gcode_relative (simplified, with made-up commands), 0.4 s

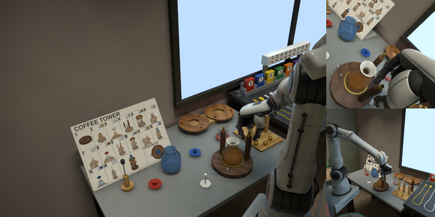R 336 -307 156, 0 1 -100, 100 0 0, 13, tips 12 41 177, 32 87 178, 10 63 98, -14 59 89, -31 57 80. Base. Camera -83 663 935, 59 -62 -52, -75 -66 -7

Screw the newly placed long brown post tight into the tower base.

G91 G1 X0.0 Y-0.2 Z-0.4 A0.0 B0.0 C0.0 S0.3
M100 (thumb) 7.7 16.7 -2.0
M100 (index) -4.3 -17.1 -4.1
